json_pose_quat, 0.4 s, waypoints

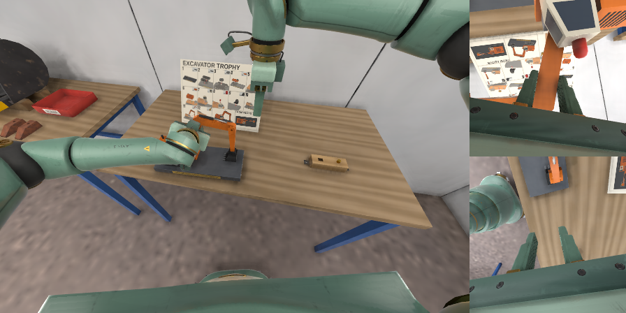R 509 -87 309, 0 1 -100, 98 -19 0, 35. L 574 112 184, 89 1 -46, 19 91 38, 31. Base. Camera 140 -4 555, 63 -3 -78, -5 -100 0
{"right": {"position": [0.509, -0.087, 0.309], "rotation": [0.002, -0.773, -0.635, -0.005], "gripper": 0.035}, "left": {"position": [0.574, 0.112, 0.184], "rotation": [0.505, 0.183, 0.836, 0.117], "gripper": 0.031}, "base": [0.000, 0.000, 0.000]}

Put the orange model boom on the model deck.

{"left": {"position": [0.573, 0.112, 0.183], "rotation": [0.504, 0.180, 0.836, 0.121], "gripper": 0.046}}
